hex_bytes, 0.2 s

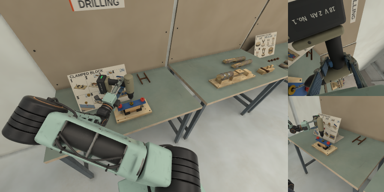R -139 501 599, 35 -13 93, 3 -99 -15, 54. Base. Head -21 46. Camera 777, 0 72 70, 100 0 0

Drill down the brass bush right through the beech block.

8027ED7F97C58027F3D18800800800800800
